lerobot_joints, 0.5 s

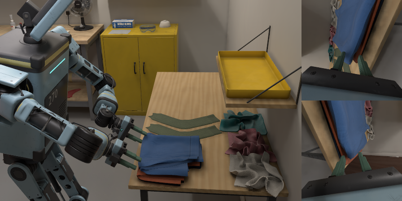R joints 82 22 -126 115 -3 -91 33, 429 -96 864, 87 0 -50, 50 0 87, 39. L joints 46 34 -85 116 -23 -81 -1, 428 111 861, 87 0 -50, -50 0 -87, 39. Torso joints 505. Base. Camera 643 -1194 1717, -11 89 -45, 99 11 -4
{"right_j1.pos": 82.0, "right_j2.pos": 21.5, "right_j3.pos": -126.1, "right_j4.pos": 114.6, "right_j5.pos": -2.9, "right_j6.pos": -90.7, "right_j7.pos": 33.4, "right_grip.pos": 36, "left_j1.pos": 45.6, "left_j2.pos": 33.6, "left_j3.pos": -85.0, "left_j4.pos": 115.8, "left_j5.pos": -22.8, "left_j6.pos": -80.8, "left_j7.pos": -0.7, "left_grip.pos": 36, "t1.pos": 504.8, "forward.pos": 0.0, "left.pos": 0.0, "turn_left.pos": 0.0}

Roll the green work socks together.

{"right_j1.pos": 83.0, "right_j2.pos": 22.9, "right_j3.pos": -124.8, "right_j4.pos": 122.8, "right_j5.pos": -0.1, "right_j6.pos": -95.6, "right_j7.pos": 32.1, "right_grip.pos": 36, "left_j1.pos": 44.8, "left_j2.pos": 35.1, "left_j3.pos": -84.3, "left_j4.pos": 124.3, "left_j5.pos": -19.7, "left_j6.pos": -87.1, "left_j7.pos": -3.8, "left_grip.pos": 36, "t1.pos": 504.8, "forward.pos": 0.0, "left.pos": -0.2, "turn_left.pos": 0.0}
